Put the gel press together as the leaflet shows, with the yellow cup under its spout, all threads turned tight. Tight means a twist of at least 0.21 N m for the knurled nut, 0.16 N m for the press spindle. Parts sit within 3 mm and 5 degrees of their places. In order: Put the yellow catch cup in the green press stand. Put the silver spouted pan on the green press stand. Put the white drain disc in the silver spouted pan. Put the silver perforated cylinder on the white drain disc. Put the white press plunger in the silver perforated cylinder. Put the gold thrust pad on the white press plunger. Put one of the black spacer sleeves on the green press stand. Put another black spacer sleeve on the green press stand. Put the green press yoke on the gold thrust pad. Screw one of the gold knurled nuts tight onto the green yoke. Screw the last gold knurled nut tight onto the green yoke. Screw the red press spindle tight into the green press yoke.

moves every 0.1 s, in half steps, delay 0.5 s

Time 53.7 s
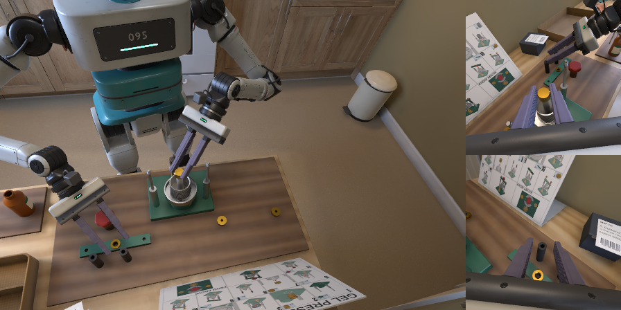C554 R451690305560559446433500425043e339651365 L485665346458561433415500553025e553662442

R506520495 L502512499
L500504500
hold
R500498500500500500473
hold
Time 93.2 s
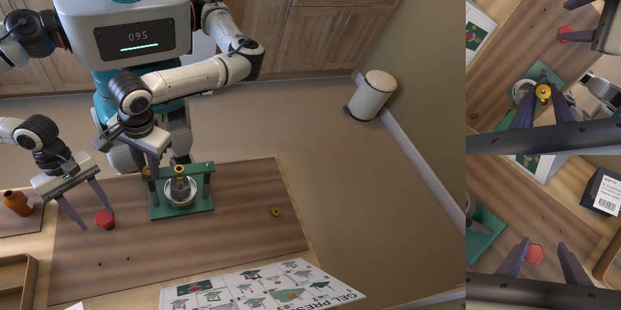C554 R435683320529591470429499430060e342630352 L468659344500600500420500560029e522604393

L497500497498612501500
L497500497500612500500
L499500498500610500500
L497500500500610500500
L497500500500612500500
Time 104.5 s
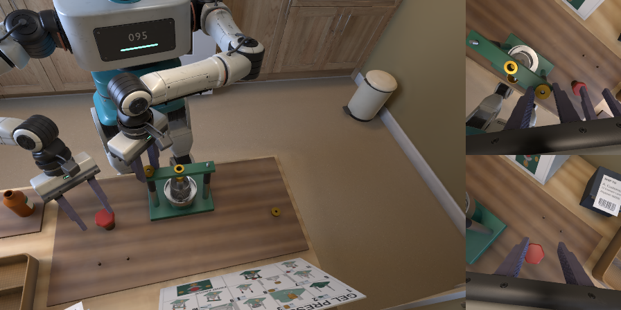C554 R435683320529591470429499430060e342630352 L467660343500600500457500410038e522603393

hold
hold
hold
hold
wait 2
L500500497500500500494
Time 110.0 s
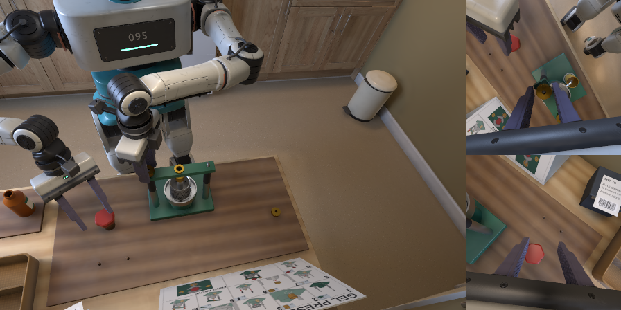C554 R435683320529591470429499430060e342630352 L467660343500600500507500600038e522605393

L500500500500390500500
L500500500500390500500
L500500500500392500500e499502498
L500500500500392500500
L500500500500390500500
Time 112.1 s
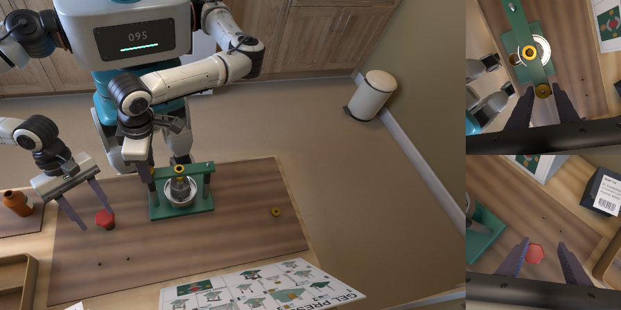C554 R435683320529591470429499430060e342630352 L467660344500600500505500400029e523602393

L502500499500544500500
L502500499500586500500
L502500499500602500500
L500500497500604500500
L500500497500604500500
L500500497500604500500
L500500497500604500500
L500500497499604498500
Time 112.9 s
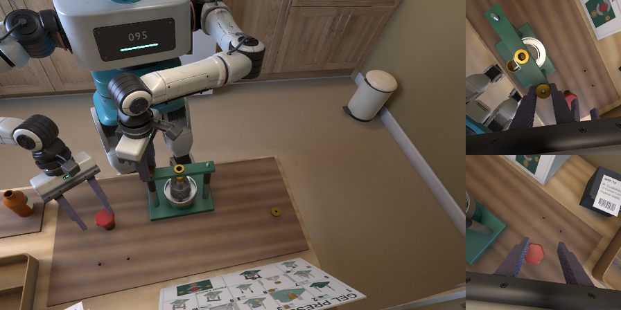C554 R435683320529591470429499430060e342630352 L467660344500600500474500403028e523602393

L499500496499604498500
L499500496500606500500
L499500496498606501500
L497500497498604501500
L497500497498604501500
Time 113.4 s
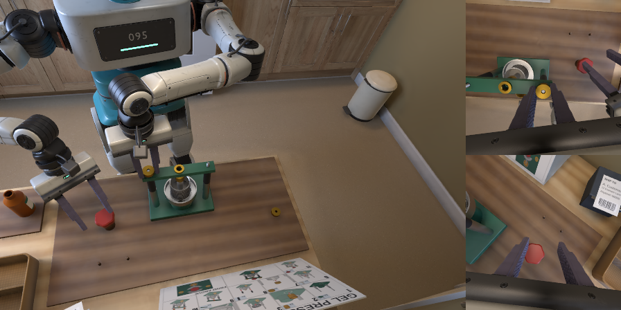C554 R435683320529591470429499430060e342630352 L467660344500600501406500467028e523604393

L497500497500604500500
L497500497500604500500
L497500497500604500500
L499500498498606501500
L499500498500598503500
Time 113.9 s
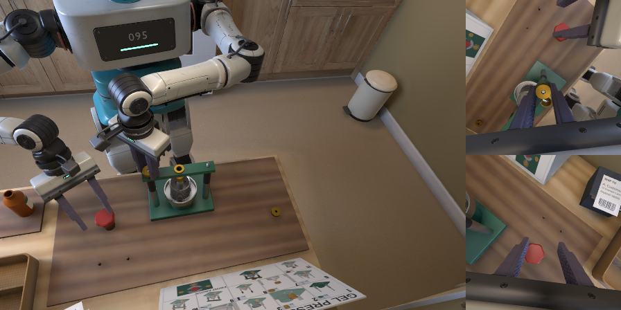C554 R435683320529591470429499430060e342630352 L467660344500600500419500559028e522604393

L499500498500562500500
L499500498500522500500
hold
hold
L499500498500540500500
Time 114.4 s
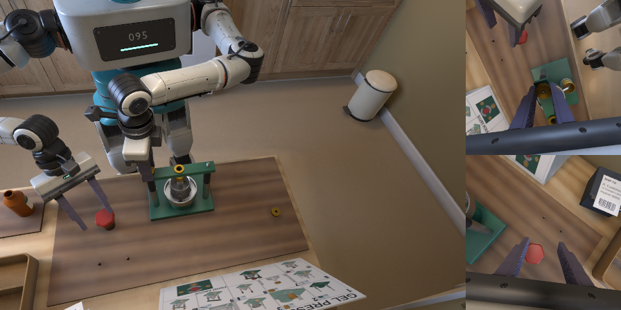C554 R435683320529591470429499430060e342630352 L467660344500600500503500600028e523605393

L499500498500580500500
L499500498500596500500
L499500498500598500500
L499500498500598500500
L499500498500598500500
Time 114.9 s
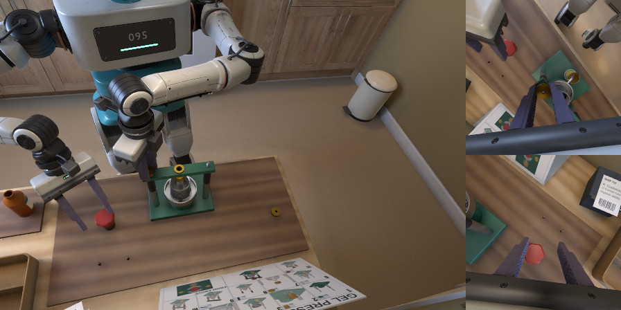C554 R435683320529591470429499430060e342630352 L467660344500600500534500594028e523606393

L499500498500598500500
L497500500500600500500
L498500501500602500500
L498500501500594500500
L500500500500558500500
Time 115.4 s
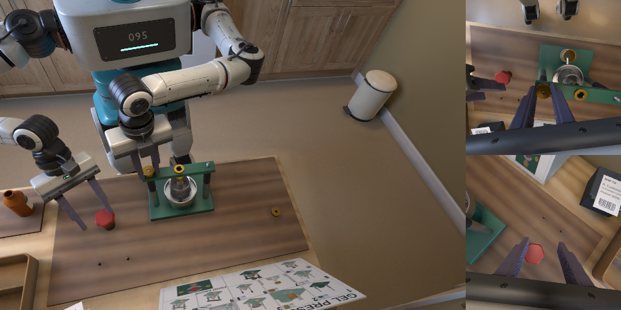C554 R435683320529591470429499430060e342630352 L467660344500600500591500541028e523606393

L500500500500524500500
hold
hold
L500500500500500500510
L500500500500500500509
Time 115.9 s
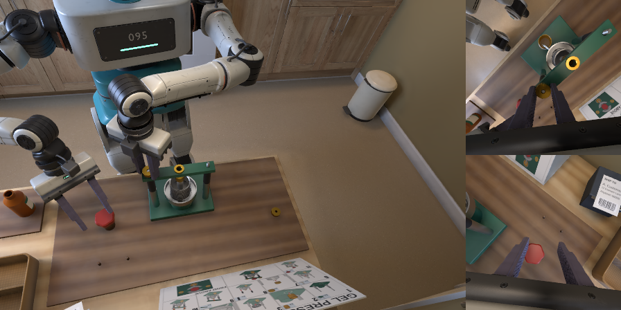C554 R435683320529591470429499430060e342630352 L467660343500600500589500455030e522606393

hold
hold
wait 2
L500500500500494500500
L500500500500456500500
L500500500500414500500
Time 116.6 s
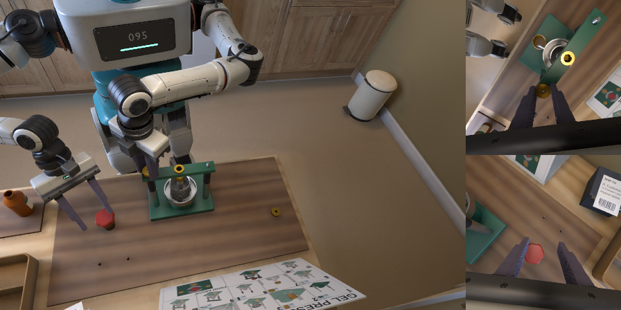C554 R435683320529591470429499430060e342630352 L467660343500600500584500446030e522606393

L500500500500396500500e499506498
L500500500500392500500
L500500500500392500500
L501500502500392500500
L501500502500390500500
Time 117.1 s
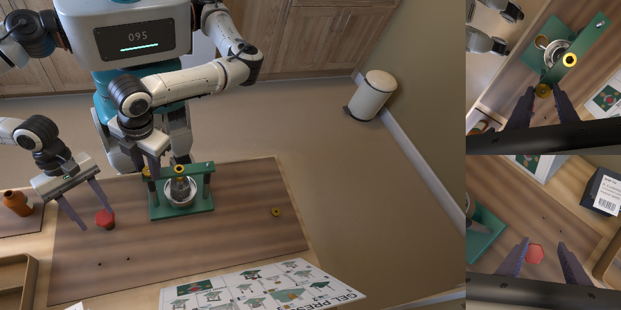C554 R435683320529591470429499430060e342630352 L467660343500600500591500458038e522606393

L500500500500390500500
L499500498500392500500
L500500500500392500500
L500500500500392500500
L500500500498400501500
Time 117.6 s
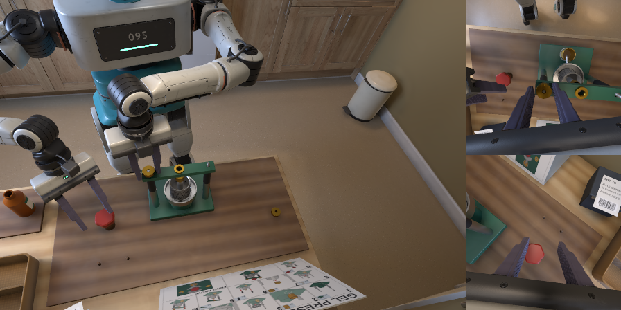C554 R435683320529591470429499430060e342630352 L467660343500600500584500554038e522607393

L500500500498438501500
L500500500500478500500
hold
L500500500500500500476
hold
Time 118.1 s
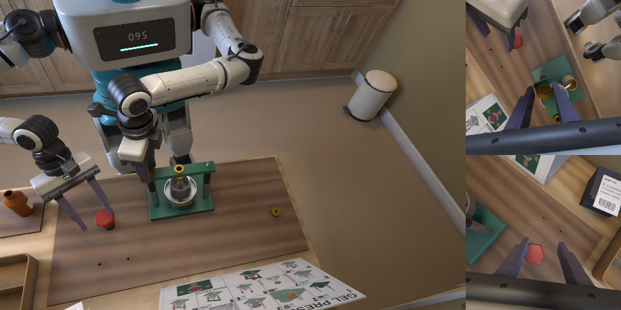C554 R435683320529591470429499430060e342630352 L467660343500600500498500600038e522606393

hold
hold
hold
hold
hold
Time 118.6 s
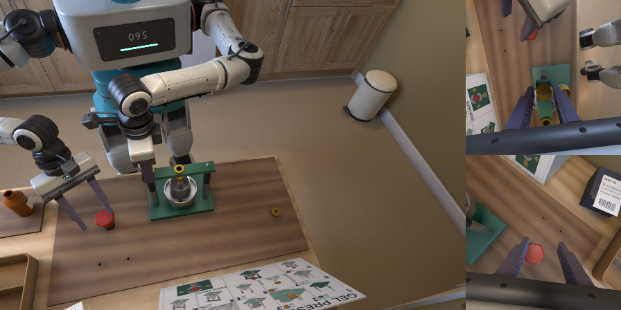C554 R435683320529591470429499430060e342630352 L467660343500600500470500595038e522605393

hold
L502500499500542500500
L502500499500586500500
L502500499500606500500
L500500500500470500500
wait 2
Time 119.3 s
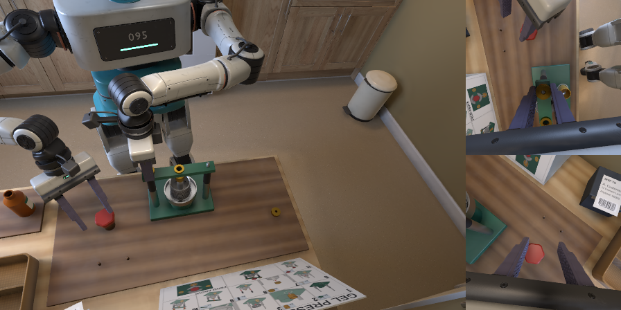C554 R435683320529591470429499430060e342630352 L467660344500600500474500597028e523606393

hold
hold
L499500498500536500500
L499500498500570500500
L500500500500582500500
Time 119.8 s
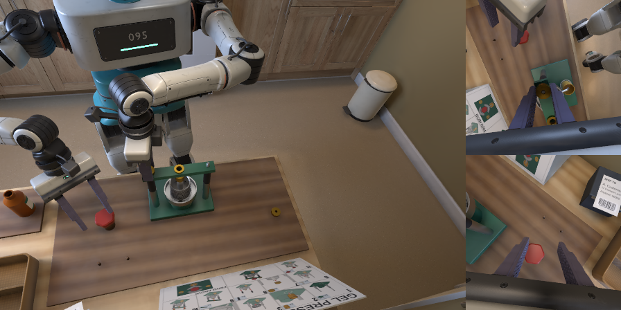C554 R435683320529591470429499430060e342630352 L467660344500600500486500599028e523606393

L500500500500580500516
L500500500500552500500
hold
hold
hold
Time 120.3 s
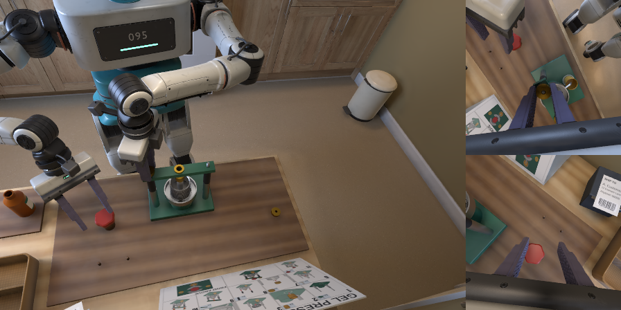C554 R435683320529591470429499430060e342630352 L467660344500600500526500597028e522606393

hold
hold
hold
L507476496
L519452492500492500500
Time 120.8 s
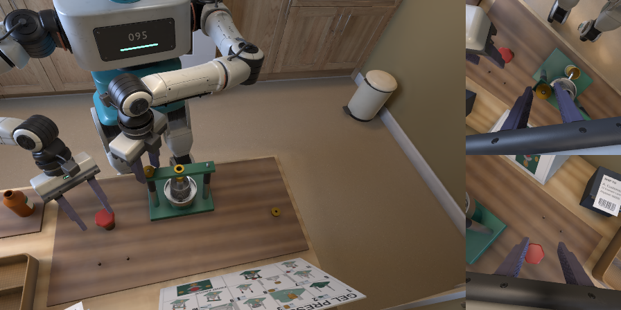C554 R435683320529591470429499430060e342630352 L467660344500600500547500588044e522606393

L540456482500462500500e511466509
L559474474500430500500
L569490471500414500500
L570502475500412500503
L570514481499414498500
L572524486499414498500
L579534494500414500500
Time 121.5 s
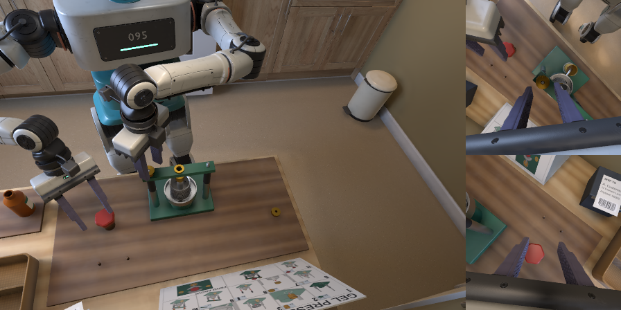C554 R435683320529591470429499430060e342630352 L473653341500600500529500596044e525600394

L584542500500414500500
L585548505500414500500
L585554507500414500500
L581554510500414500500
L577552511500414500503
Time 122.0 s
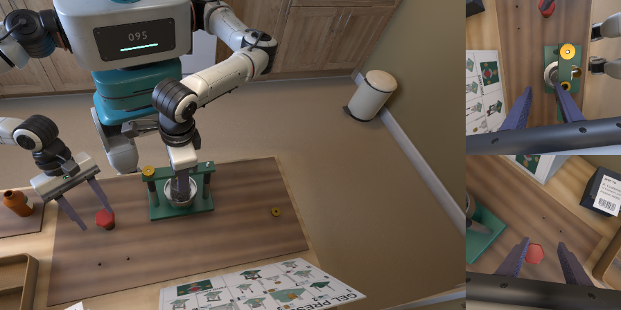C554 R435683320529591470429499430060e342630352 L491654336500600500457500590047e531601397

L574550511499414498500
L574552511499414498500
L574550511500414500500
L576552509500412500500
L576550509500412500500
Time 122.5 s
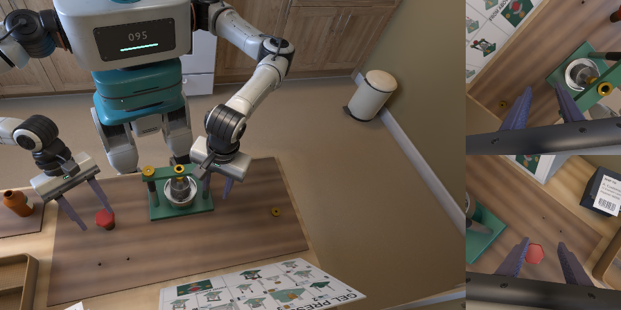C554 R435683320529591470429499430060e342630352 L513668337499600500405499530047e545608405

L574550511500414500500
L574550511500414500500
L574550511500414500503
L574552511500414500500
L571548511502418499500
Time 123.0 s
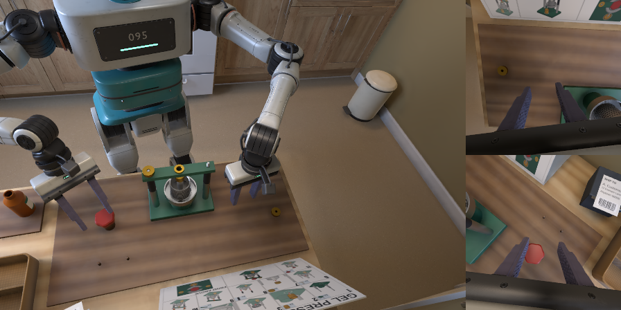C554 R435683320529591470429499430060e342630352 L534682340500600500413500451050e553615412

L559540508500434497500
L541528505499452498500
L523514502499474498500
hold
hold
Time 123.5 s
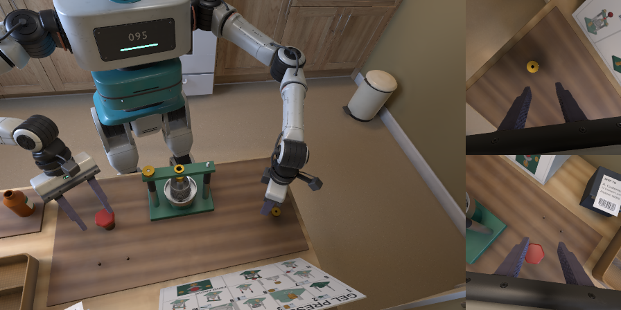C554 R435683320529591470429499430060e342630352 L554696343499600500477500403053e557622417

hold
L500522500
L500544500
L500548500
L500538500
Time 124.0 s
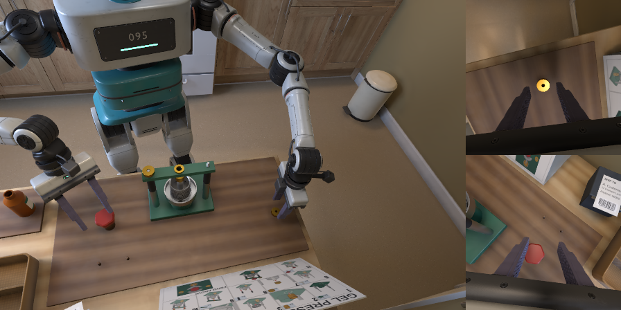C554 R435683320529591470429499430060e342630352 L564702344500600500515500401053e557625418

L500522500
hold
hold
L499500498500500500472
hold
